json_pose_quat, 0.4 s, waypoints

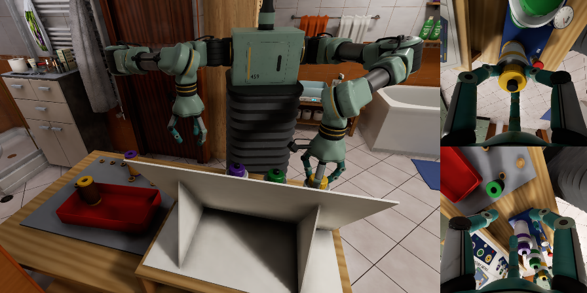R 415 -286 249, 0 0 -100, -26 96 0, 61, tips 0 -38 146, 34 20 147, -34 19 147. L 564 83 189, 1 0 -100, -87 -49 -1, 43, tips 0 28 146, 26 -17 146, -28 -12 146. Base. Camera 1042 -192 626, -83 0 -55, 1 100 -2
{"right": {"position": [0.415, -0.286, 0.249], "rotation": [0.001, -0.133, 0.991, 0.002], "gripper": 0.061, "thumb": [0.000, -0.038, 0.146], "index": [0.034, 0.020, 0.147], "middle": [-0.034, 0.019, 0.147]}, "left": {"position": [0.564, 0.083, 0.189], "rotation": [0.003, -0.864, 0.503, -0.002], "gripper": 0.043, "thumb": [0.000, 0.028, 0.146], "index": [0.026, -0.017, 0.146], "middle": [-0.028, -0.012, 0.146]}, "base": [0.000, 0.000, 0.000]}

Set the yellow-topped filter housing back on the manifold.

{"right": {"rotation": [-0.002, -0.134, 0.991, 0.001], "gripper": 0.062, "index": [0.033, 0.019, 0.147]}, "left": {"position": [0.565, 0.083, 0.189], "rotation": [0.002, -0.852, 0.524, -0.001], "gripper": 0.058, "thumb": [0.000, 0.036, 0.147], "index": [0.033, -0.019, 0.146], "middle": [-0.033, -0.019, 0.146]}}
